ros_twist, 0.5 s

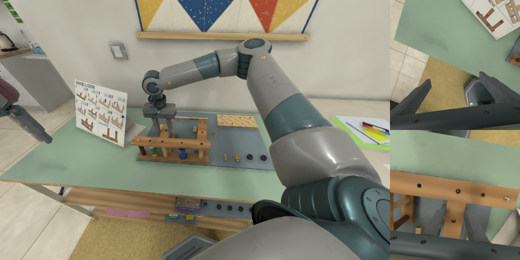R 590 -120 129, 0 0 -100, 53 85 0, 45. L 632 336 251, 0 0 -100, 0 -100 0, 128. Base. Head -28 43. Camera 127 -38 583, 64 -34 -69, -47 -88 0

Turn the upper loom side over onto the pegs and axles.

right_twist: {linear: {x: 0.001, y: 0.000, z: -0.025}, angular: {x: 0.00, y: 0.00, z: 0.00}}
right_gripper: {position: 0.035}
left_twist: {linear: {x: 0.000, y: 0.000, z: 0.000}, angular: {x: 0.00, y: 0.00, z: 0.00}}
left_gripper: {position: 0.128}
cmd_vel: {linear: {x: 0.000, y: 0.000}, angular: {z: 0.000}}
head: {pan: 0.00, tilt: 0.00}
